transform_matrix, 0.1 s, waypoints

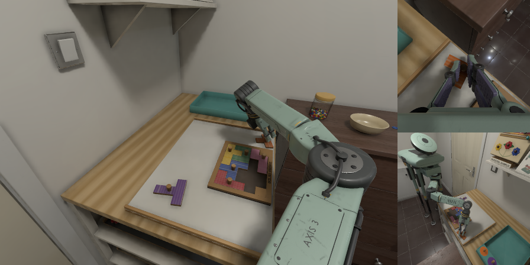R 899 -247 849, 24 -51 -82, -91 -42 0, 15. Base. Camera 245 6 1282, 83 5 -55, 6 -100 0
matrix: 0.347 -0.906 0.242 0.899 -0.746 -0.423 -0.514 -0.247 0.568 -0.002 -0.823 0.849; gripper: 0.015
base: 0.000 0.000 0.000

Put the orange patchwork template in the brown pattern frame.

matrix: 0.347 -0.906 0.241 0.898 -0.746 -0.423 -0.514 -0.247 0.568 -0.001 -0.823 0.865; gripper: 0.000
